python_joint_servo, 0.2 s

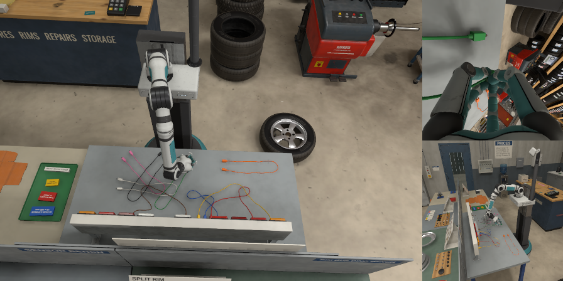R joints -12 70 88 -150 -68 50, 407 192 921, -69 32 -64, -22 75 62, 8, tips 0 -18 145, 2 -3 136, 7 7 141, -4 7 140, -15 2 143. Torso joints 895. Base. Camera 1223 288 2393, -55 1 -84, -4 100 4
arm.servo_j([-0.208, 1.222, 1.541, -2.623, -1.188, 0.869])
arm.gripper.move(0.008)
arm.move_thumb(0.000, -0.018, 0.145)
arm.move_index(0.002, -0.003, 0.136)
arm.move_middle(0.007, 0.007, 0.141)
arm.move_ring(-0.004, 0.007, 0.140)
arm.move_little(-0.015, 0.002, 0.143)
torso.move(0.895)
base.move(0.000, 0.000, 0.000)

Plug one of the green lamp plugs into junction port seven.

arm.servo_j([-0.192, 1.252, 1.536, -2.631, -1.169, 0.850])
arm.gripper.move(0.000)
arm.move_thumb(0.000, -0.002, 0.136)
arm.move_index(0.001, 0.000, 0.136)
arm.move_middle(-0.002, -0.002, 0.132)
arm.move_ring(0.002, -0.003, 0.133)
arm.move_little(0.007, 0.001, 0.129)
